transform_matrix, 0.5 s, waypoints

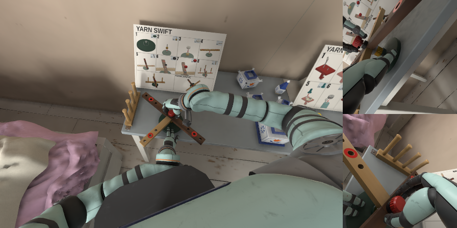R 413 -147 92, 0 -2 -100, 78 62 -1, 38, tips 13 14 105, 18 64 106, 3 65 105. L 302 -91 0, 10 11 -99, -90 44 -4, 25, tips 47 -87 63, 23 -121 81, 4 -129 86. Base. Camera 110 -17 670, 45 -19 -87, -33 -94 4
right matrix: -0.622 0.783 -0.003 0.413 0.783 0.622 -0.016 -0.147 -0.010 -0.012 -1.000 0.092; gripper: 0.038; thumb: 0.013 0.014 0.105; index: 0.018 0.064 0.106; middle: 0.003 0.065 0.105
left matrix: -0.432 -0.897 0.096 0.302 -0.890 0.441 0.113 -0.091 -0.144 -0.036 -0.989 0.000; gripper: 0.025; thumb: 0.047 -0.087 0.063; index: 0.023 -0.121 0.081; middle: 0.004 -0.129 0.086
base: 0.000 0.000 0.000

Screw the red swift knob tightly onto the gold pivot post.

right matrix: -0.982 -0.187 -0.002 0.416 -0.187 0.982 -0.005 -0.151 0.003 -0.005 -1.000 0.093
left matrix: -0.441 -0.895 0.062 0.301 -0.886 0.445 0.127 -0.090 -0.141 0.001 -0.990 -0.006; gripper: 0.010; index: 0.023 -0.120 0.081; middle: 0.007 -0.115 0.099
